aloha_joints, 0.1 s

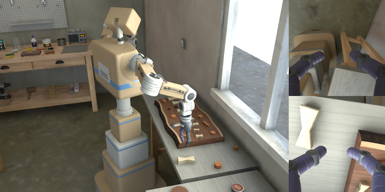R joints 80 118 -102 111 -69 -3 5, 89 -597 85, 0 0 -100, 23 97 0, 32, tips 0 -25 146, 0 24 146. L joints 120 65 -123 123 -78 7 -38, 301 400 167, 0 0 -100, 100 -4 0, 40, tips 0 29 146, 0 -28 146. Torso joints 598. Base. Camera -691 -1561 996, 43 78 -45, 87 -50 -4
[2.096, 1.136, -2.155, 2.140, -1.370, 0.122, -0.658, 0.32, 0.000, 0.029, 0.146, 0.000, -0.028, 0.146, 1.391, 2.061, -1.777, 1.938, -1.196, -0.046, 0.090, 0.26, 0.000, -0.025, 0.146, 0.000, 0.024, 0.146, 0.598, 0.000, 0.000, 0.000]

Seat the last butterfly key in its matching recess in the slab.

[2.095, 1.135, -2.154, 2.139, -1.370, 0.122, -0.658, 0.32, 0.000, 0.028, 0.146, 0.000, -0.028, 0.147, 1.389, 2.074, -1.824, 1.742, -1.147, 0.022, 0.028, 0.25, 0.000, -0.024, 0.146, 0.000, 0.023, 0.146, 0.597, 0.000, 0.000, 0.000]
